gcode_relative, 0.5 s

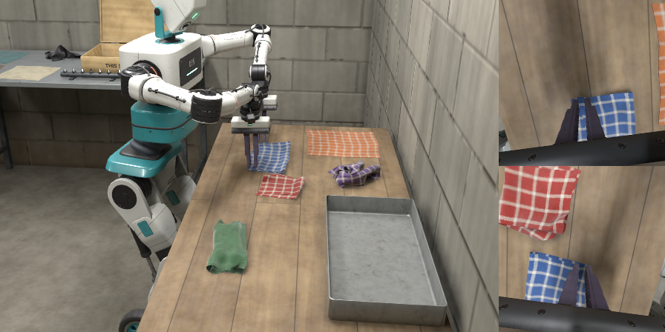R 389 -66 28, 4 1 -100, -98 -17 -4, 13. L 355 177 29, 5 1 -100, 98 17 5, 13. Base. Camera 914 -1910 876, -25 88 -41, 96 28 0

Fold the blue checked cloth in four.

T1 G91 G1 X-11.7 Y11.6 Z23.2 A1.4 B0.8 C-15.5 S36.0
T2 G91 G1 X41.1 Y-8.9 Z22.5 A-1.0 B1.5 C-15.5 S36.6
